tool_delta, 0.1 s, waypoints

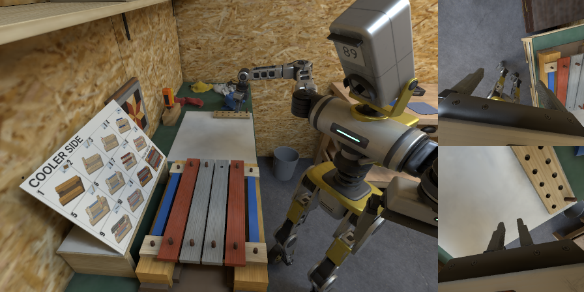R 106 600 1163, -10 99 5, 45 0 89, 26. L 289 347 183, 0 100 0, -86 0 51, 110. Base. Camera 737, -1 60 80, 100 1 0

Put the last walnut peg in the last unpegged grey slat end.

R504579515499498507501 L500500500 B500500500
